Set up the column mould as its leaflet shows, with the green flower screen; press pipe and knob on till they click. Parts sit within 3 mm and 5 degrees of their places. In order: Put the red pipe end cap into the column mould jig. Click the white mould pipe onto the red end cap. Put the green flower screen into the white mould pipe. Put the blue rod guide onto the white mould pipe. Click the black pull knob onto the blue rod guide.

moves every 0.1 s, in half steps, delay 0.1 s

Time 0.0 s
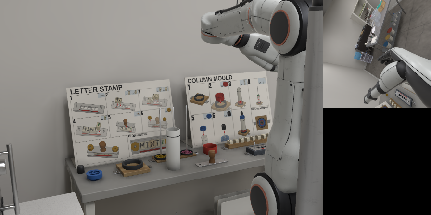C513 R602519550557512581572541444136t521485675i530648677m506649678r482650673l460647646e565503418

hold
Ri499500500m500497500
Ri497500500m500473498r500485502l500497502
Ri494500500m501438479r501441491l502469509
Ri493500499m502425446r502417458l509424494
Rm503448440r503433425l510416454
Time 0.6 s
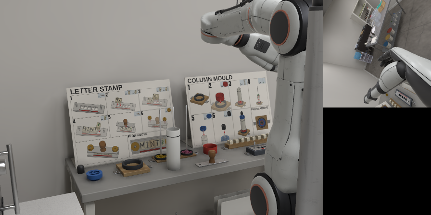C513 R602519550557512581572541444117t521484675i525648677m506597664r483604669l462624654e565503418

Rm502479460r502472437l506449436
Rm501496485r501495469l501488453
Rm500499491r501500493l500501482
Ri500501500r501500497l501501493
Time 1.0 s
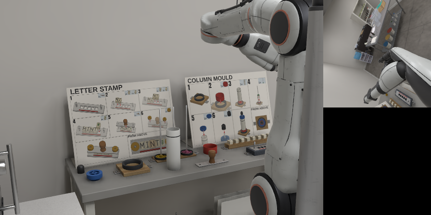C513 R602519550557512581572541444097t521484675i522643678m509562612r485557597l469554593e565503418

R496506502t500506501i500496500l501501496
R492516506t500511501i500490500
R486526508498498500500t500514501i500488500
R484530510496494498500t500513500i500489500l500500499
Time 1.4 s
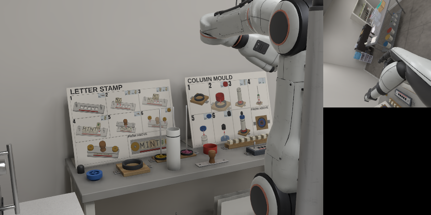C513 R601522551557513581572541444083t522493677i522635678m509562606r486557594l470555585e565503419

R482536512492488496500t500512500i500488500
R478548514484482496500t500512500i500488500
R472558516480476496500t500512500i500489500
R468562520478472494500t500511500i500496500
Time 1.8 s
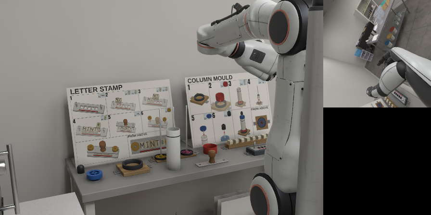C513 R596532554549518585578534448059t522510677i522619678m509562606r486557594l470555585e565503418

R468562520476472494500t500503500i500495500
R468564520476472494500t500503500
R468564522476470494500t499500500i500499500m500500499
R470564522476470494500t500511499i500491499m500500497r499500498l501500498
